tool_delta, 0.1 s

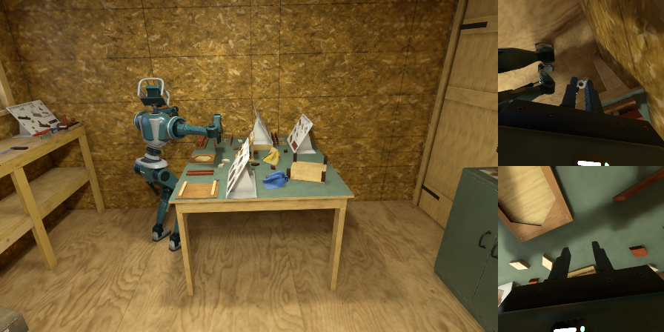R -273 711 2274, 0 100 0, 14 0 99, 41. L -722 707 2647, 0 100 0, 65 1 76, 16. Base. Camera 839, -1 38 92, 100 2 0

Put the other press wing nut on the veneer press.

R465452500501500477499 L500500500500500500484 B500500500
